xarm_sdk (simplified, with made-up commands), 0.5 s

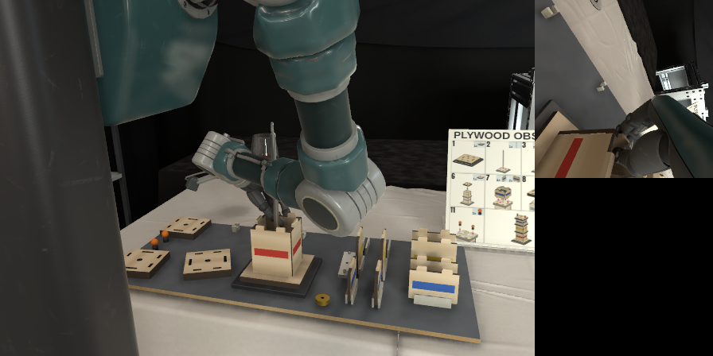R 517 -2 132, 2 -50 -87, 100 -6 6, 3, tips 14 36 125, 24 54 126, 6 56 125, -10 43 56, -22 42 51. Base. Camera -337 -289 498, 90 33 -29, 33 -94 -5
arm.set_servo_cartesian([516.5, -1.8, 131.8, 176.0, 29.8, 84.7])
arm.set_gripper_position(29)
arm.move_thumb(14.4, 36.3, 124.5)
arm.move_index(24.5, 53.5, 126.1)
arm.move_middle(6.4, 55.5, 125.0)
arm.move_ring(-10.4, 43.1, 55.8)
arm.move_little(-21.8, 41.6, 51.2)
base.move(0.0, 0.0, 0.0)

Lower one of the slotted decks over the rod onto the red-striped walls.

arm.set_servo_cartesian([515.5, 11.7, 179.2, 176.2, 29.3, 85.7])
arm.set_gripper_position(168)
arm.move_thumb(15.3, 28.7, 124.6)
arm.move_index(23.1, 65.4, 126.1)
arm.move_middle(6.4, 64.4, 125.1)
arm.move_ring(-10.4, 42.1, 57.8)
arm.move_little(-21.8, 39.7, 55.2)
base.move(0.1, 0.1, 0.0)
